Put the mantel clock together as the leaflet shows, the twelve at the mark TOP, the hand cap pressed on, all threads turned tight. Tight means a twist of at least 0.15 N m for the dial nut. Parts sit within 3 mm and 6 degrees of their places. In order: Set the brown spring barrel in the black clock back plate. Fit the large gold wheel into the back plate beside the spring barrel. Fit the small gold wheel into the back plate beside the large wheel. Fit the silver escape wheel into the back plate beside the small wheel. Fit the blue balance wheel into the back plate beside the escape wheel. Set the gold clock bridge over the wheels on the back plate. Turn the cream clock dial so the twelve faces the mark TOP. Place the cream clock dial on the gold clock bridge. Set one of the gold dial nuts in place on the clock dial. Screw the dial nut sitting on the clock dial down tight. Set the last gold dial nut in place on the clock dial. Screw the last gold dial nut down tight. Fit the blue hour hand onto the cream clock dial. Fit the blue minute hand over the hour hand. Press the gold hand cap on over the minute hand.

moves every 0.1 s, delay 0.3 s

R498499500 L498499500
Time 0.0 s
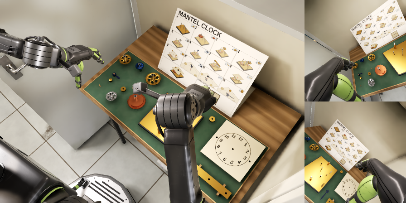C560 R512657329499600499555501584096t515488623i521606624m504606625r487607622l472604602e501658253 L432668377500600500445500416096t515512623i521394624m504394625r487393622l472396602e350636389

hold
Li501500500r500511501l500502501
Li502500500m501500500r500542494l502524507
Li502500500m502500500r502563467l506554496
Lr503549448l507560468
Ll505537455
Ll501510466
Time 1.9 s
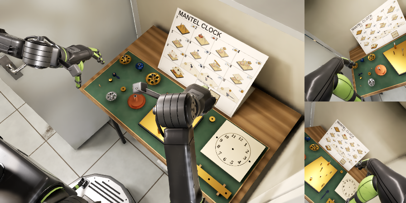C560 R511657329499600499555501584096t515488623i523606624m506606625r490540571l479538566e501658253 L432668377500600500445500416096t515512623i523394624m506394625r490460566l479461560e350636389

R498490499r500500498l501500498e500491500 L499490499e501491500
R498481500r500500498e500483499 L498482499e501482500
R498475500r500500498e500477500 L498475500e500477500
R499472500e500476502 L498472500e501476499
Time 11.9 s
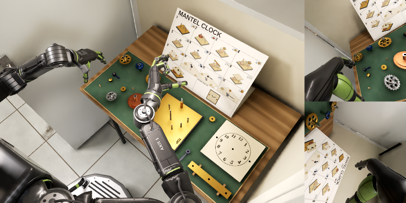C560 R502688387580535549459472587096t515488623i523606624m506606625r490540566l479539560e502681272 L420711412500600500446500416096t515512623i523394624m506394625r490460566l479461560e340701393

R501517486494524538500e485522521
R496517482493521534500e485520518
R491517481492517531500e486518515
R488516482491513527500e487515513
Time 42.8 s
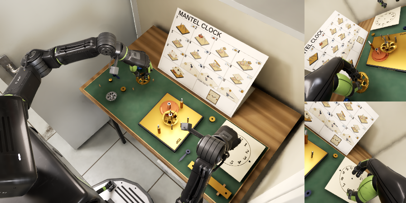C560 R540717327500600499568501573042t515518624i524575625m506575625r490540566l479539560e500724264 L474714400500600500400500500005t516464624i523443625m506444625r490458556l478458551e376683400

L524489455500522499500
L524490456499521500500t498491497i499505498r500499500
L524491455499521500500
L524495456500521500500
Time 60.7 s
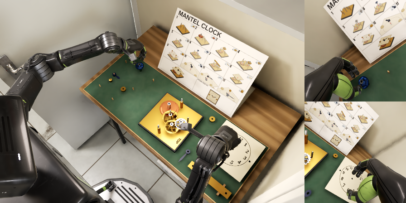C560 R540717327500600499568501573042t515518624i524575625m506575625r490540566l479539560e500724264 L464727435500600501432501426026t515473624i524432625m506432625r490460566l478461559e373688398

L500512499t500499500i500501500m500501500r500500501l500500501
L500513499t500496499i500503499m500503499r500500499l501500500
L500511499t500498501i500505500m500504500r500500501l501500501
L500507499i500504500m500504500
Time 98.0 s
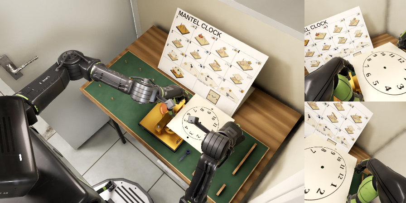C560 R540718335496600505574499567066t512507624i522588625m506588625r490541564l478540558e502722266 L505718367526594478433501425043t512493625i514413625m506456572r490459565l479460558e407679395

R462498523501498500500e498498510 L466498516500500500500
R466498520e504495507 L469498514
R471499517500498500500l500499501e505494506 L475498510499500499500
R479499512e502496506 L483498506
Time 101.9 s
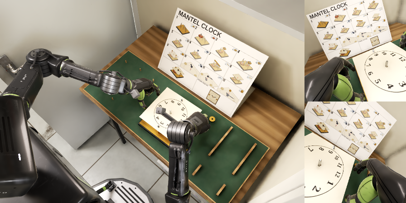C560 R520726347496600506571499570068t515506624i524589625m506588625r490541564l478539559e499724267 L478726383527594479435502424045t515494625i515412625m506456573r490459565l479460558e375680401

R521504521499472498500t500505500i500497500m500497500r499500500l500500499 L468491530506501506500e472483500
R520509523499470498500t500503500i500495500m500495500r499500500l500500501 L465494533506501507500e471484498
R520513524499470498500t500504500i500495500m500495500l500500501 L464494534506501508500e471486497
R520520524500470498500t500499500i500500501m500499500r500500501l500500501 L464494534507501508500e473487496
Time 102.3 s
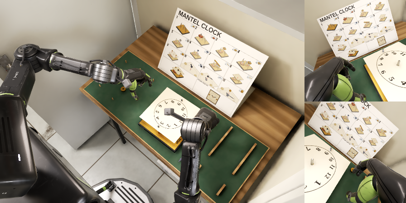C560 R527724351497600503551499586052t515514624i524581625m506581625r490541566l479539559e506718268 L468720393521596483434501425045t515495625i515413625m506456574r490459566l479460559e365674402

R520524522501471498500t500505500i500498500m500498500r500500499l500500499 L464494533507501508500
R516522517501476498500t500502500r501500500l500500499 L465494532506501508500
R510516512501484498500t500504499i500497499 L469495529506501507500
R505508506501491499500t499500500i500499500r500500501l500500501 L477496522505500505500
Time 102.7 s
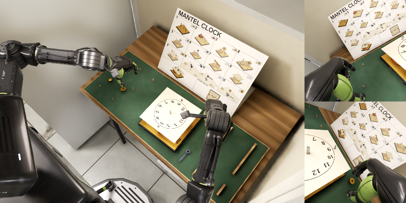C560 R536731361498600500508500600045t515517624i524577626m506576625r490541566l479539560e512711274 L453718409510599493433502426045t515494625i515413625m506456574r490459566l479460559e352668400

R501502501t500499500 L484496513503500503500
L493497505
L498498501501500501500
hold
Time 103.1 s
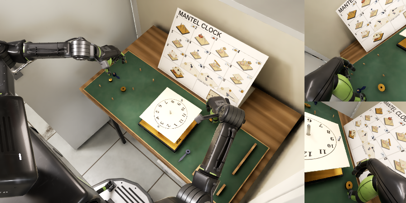C560 R541737366500600500487500599039t515520624i524574625m506574625r490540566l478539560e513707278 L441717420502600500432501427045t515494625i515413625m506456574r490459566l479460559e345666397

hold
hold
L500499498
R500499498 L501499497
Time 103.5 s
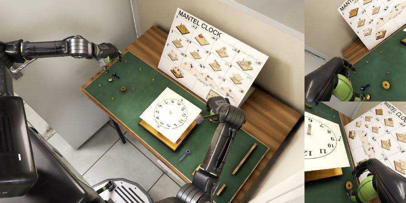C560 R541737366500600501487499599040t515519624i524574625m506574625r490540566l478539560e513708278 L439716422500600501432501427045t515494625i515413625m506456574r490459566l479460559e345666397

L501499496
R501499498 L501499497
hold
R500499498
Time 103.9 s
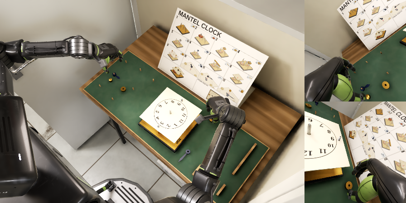C560 R541737366500600501488499599040t515519624i524574625m506574625r490540566l478539560e513708278 L440716421500600501432501427045t515494625i515413625m506456574r490459566l479460559e345666397

hold
R500501498t500501500
R501506498t500506499i500497499m500497499r500500499l501500499
R501510497t500502500i500499500m500498500r500499500l501500500
R501512497t500506500i500497500m500497500r500500499l500500499
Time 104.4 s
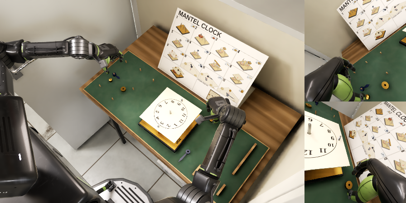C560 R541737365500600501488499599040t515519624i524574625m506574625r490540566l478539560e513708278 L440716421500600501432501427045t515494625i515413625m506456574r490459566l479460559e346666397

R501512497t500500501i500499501r500500501l500500501
R500510498t500510500i500489500m500489500l500500501
R499507499t500511500i500488500m500489500l501500500
Rt500502500i500498500m500499500r500500499l500500499
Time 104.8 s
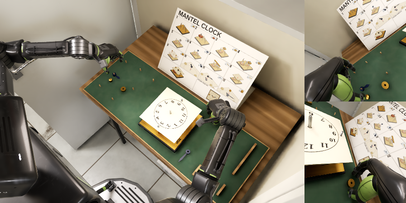C560 R541743365500600501488499599032t515524624i524571625m506571625r490540566l479539559e512709277 L440716421500600501432501427045t515494625i515413625m506456574r490459566l479460559e346666397

R500500499t501507498i499498499m500499499r500500498l500500498
Rt502514495i499495497m500496497r500500497l500500497
Rt502516495i499492497m500493497r500500497
Rr500500497l501501497
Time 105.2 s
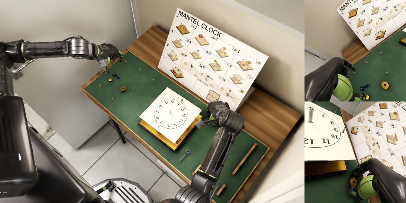C560 R541745365500600501488499599020t515530624i524565626m506565625r490540566l479539559e511710277 L440716421500600501432501427045t515494625i515413625m506456574r490459566l479460559e346666397

Rt501513496i499491498m500493498r500500497
Rr500500497l501501498
Rt501514496r500500497l500500498
R500498498
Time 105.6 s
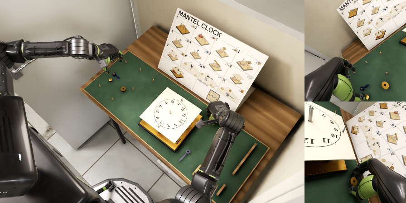C560 R541745365500600501488499599017t515532624i524564625m506564624r490540562l479540556e511710277 L440716421500600501432501427045t515494625i515413625m506456574r490459566l479460559e346666397

R500495499r500501497l500500498
R500490499
R500482499
R500478498r499501499l500501499
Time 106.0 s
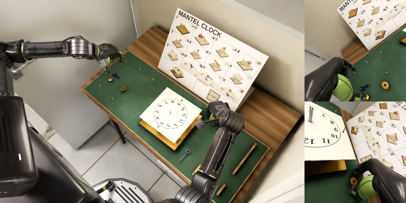C560 R541744365500600501488499599017t515532624i524564625m507563625r490540559l479540553e511710277 L440716421500600501432501427045t515494625i515413625m506456574r490459566l479460559e345666397

R500482498
R500489499
R500494499r500501499l500501499
hold
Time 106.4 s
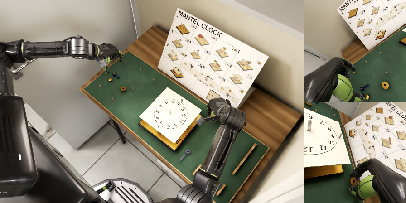C560 R541737365500600501488499599017t515532624i524564625m507563625r490542557l478541552e513708277 L440716421500600501432501427045t515494625i515413625m506456574r490459566l479460559e345666397

hold
R496491497500498500500
R490481496500496500500
R482471494500492500500
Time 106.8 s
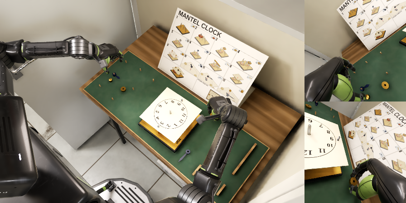C560 R541736365500600501488499599017t515532624i524564625m507563625r490542556l478542551e513707277 L440716421500600501432501427045t515494625i515413625m506456574r490459566l479460559e345666397

R473468492500488500500
R462475489500483500500
R454485487500479500500
R450492486499477501500
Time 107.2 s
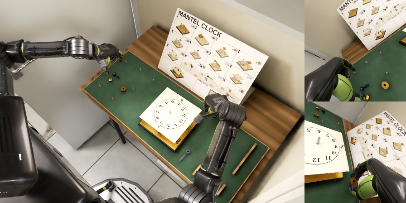C560 R534725363500600501476499597017t515532624i524564625m507563625r490542556l478542551e515706277 L440716421500600501432501427045t515494625i515413625m506456574r490459566l479460559e345666397

R448493486499477501500
R448494486500477501500
R449496485500476501500
R450497485500476500500
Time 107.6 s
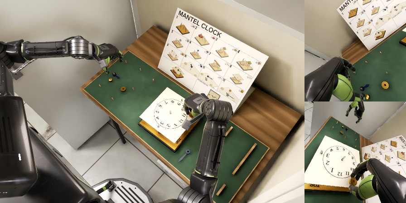C560 R513721358500600501447500585017t515532624i524564625m507563625r490542556l478542551e513709276 L440716421500600501432501427045t515494625i515413625m506456574r490459566l479460559e345666397

R452499487500478500500e497500502
R463500490500484501500e500497501
R477500493499490501500
R489500496500495501500
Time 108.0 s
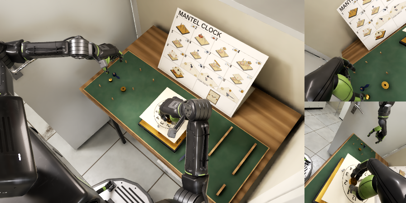C560 R492720352500600501422500562017t515532624i524564625m507563625r490542556l478542551e510711277 L440716421500600501432501427045t515494625i515413625m506456574r490459566l479460559e346666397

R496499498500498501500
R500499498
hold
hold
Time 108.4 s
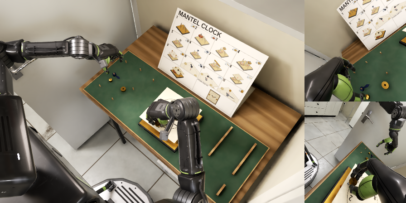C560 R486720351499600501416499554017t515532624i524564625m507563625r490542556l478542551e510710277 L440717421500600501432501427045t515494625i515413625m506456574r490459566l479460559e346666398

R500503498
R500506498
R501507499
R501506499
hold
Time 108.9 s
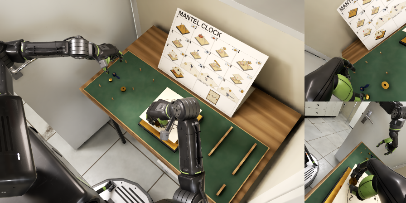C560 R486721351499600500416499554017t515532624i524564625m507563625r490542556l478542551e510711277 L440716421500600501432501427045t515494625i515413625m506456574r490459566l479460559e346666398

hold
R500499498
hold
R500500499
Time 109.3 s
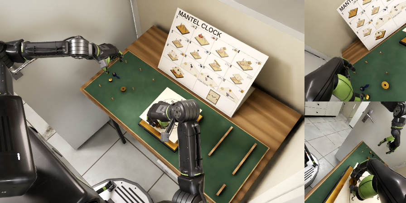C560 R486723351499600500416499554017t515532624i524564625m507563625r490542556l478542551e509712276 L440716421500600501432501427045t515494625i515413625m506456574r490459566l479460559e346666398

R500502499
R499505498500503500500
R499503498500519500500
R500501498500537500500
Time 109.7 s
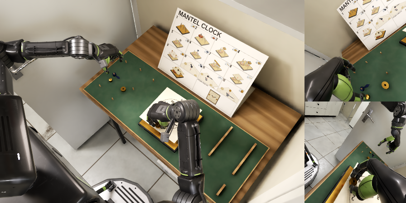C560 R486724351499600500416499554017t515532624i524564625m507563625r490542556l478542551e509712276 L440716421500600501432501427045t515494625i515413625m506456574r490459566l479460559e346665398

R500500498500546499500t503514495r500501500
R500500498500547499500e485518487
R499500498501547500500
R499500498501544500500t502511497i498494498m499495498
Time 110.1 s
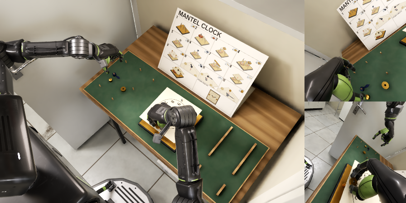C560 R486725351499600500441500580017t514532624i524563625m507563625r490542556l478542551e507717269 L440716421500600501432501427045t515494625i515413625m506456574r490459566l479460559e346665398

R500499498500528500500t501504499i499498499m500498499
Rt500499500i500501500m500501500
R500499499500502500500t500497500i501503500m501503500
Rt500495500i500505500m500505500
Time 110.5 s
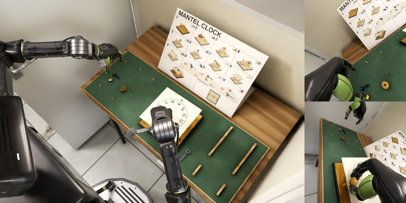C560 R485725351500600501501499600017t515532624i524564625m506564625r490543556l478542551e500723268 L440716421500600501432501427045t515494625i515413625m506456574r490459566l479460559e346666398

Rt500491500i500507500m500508500r500498503l500498504
R500499498m500505500r500499503l500499503
Rr500498506l501498505
R500499500i499500500r500499504l501500503
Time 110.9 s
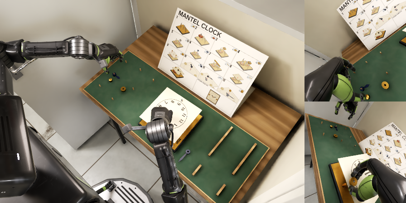C560 R486725351500600501505499600026t515527624i524568625m507568625r490543556l478542551e500723268 L440716421500600501432501427045t515494625i515413625m506456574r490459566l479460559e346666398

R500500505i499500500l500500503
R500500511r500500502l500500502
R495500512r500500502
R489499511r500500502l500500501
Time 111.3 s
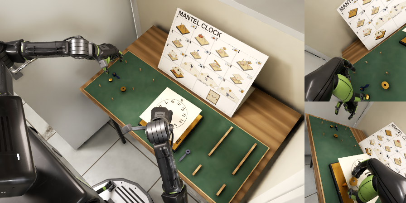C560 R486725351500600501505499600036t515521624i524572625m507572625r490541562l478540556e500723269 L440716421500600501432501427045t515494625i515413625m506456574r490459566l479460559e346666398

R491498513t502505500r500500502l501500501e501494513
R498499516t502508500e509489512
R508499515t500510500e510489508
R515499510t497511500l500499501
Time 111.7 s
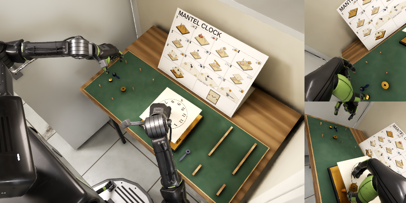C560 R483725356500600500505500600043t514515624i523572625m507572625r490541564l478540558e499721274 L440716421500600501432501427045t515494625i515413625m506456574r490459566l479460559e346666398

R518499500
R516500490t496502499
R509499483t497499500
R501499481t498496500
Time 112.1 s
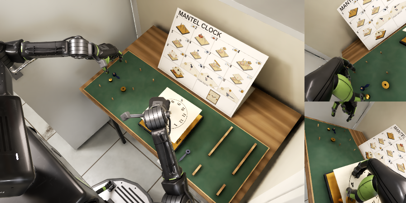C560 R486725362500600500505500600032t517525624i523572625m507572625r490541566l479539559e502718276 L439716421500600501432501427045t515494625i515413625m506456574r490459566l479460559e346666398

R492499484t500493501
R486499489t502492501
R482500497t505492501
R482499506t508496501
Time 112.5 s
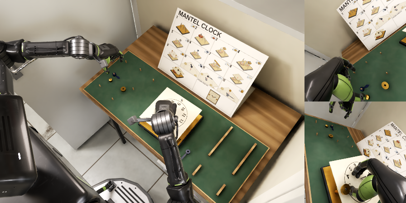C560 R489725356500600501505499600029t511529623i523572625m507572625r490541566l479539560e504719270 L440716421500600501432501427045t515494625i515413625m506456574r490459566l479460559e346665398

R489498513500500500500t509501500
R497498518t507506500
R507499516t503509499
R514499510t499510499
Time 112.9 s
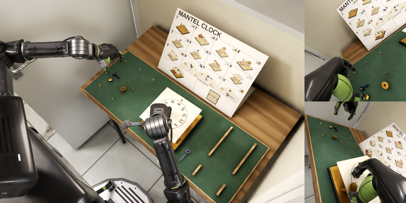C560 R483725356500600500505500600044t513514625i523572625m507572625r490541566l479539560e502720273 L440716421500600501432501427045t515494625i515413625m506456574r490459566l479460559e346666398

R517499501t496508499
R517499492t493504500
R511499484t492499500
R503500480t492495501
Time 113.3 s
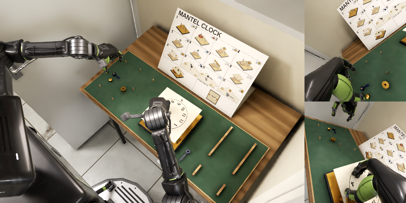C560 R485725362500600500505500600034t523524624i523572625m507572625r490541566l479539560e502718276 L439717421500600501432501427045t515494625i515413625m506456574r490459566l479460559e346666398

R493500482t495490502
R486500487t499488503
R482500496t503488502
R482500506t507493501
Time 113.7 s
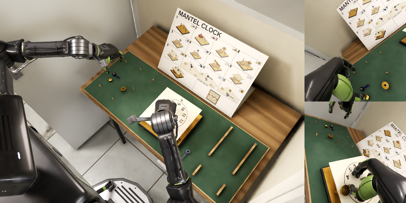C560 R489725356500600501505499600026t512531622i523572625m507572625r490541566l479539560e504719271 L440716421500600501432501427045t515494625i515413625m506456574r490459566l479460559e346665398

R489499514t508498500
R497499518t507504500
R507498516t504508500
R514498510t500510499
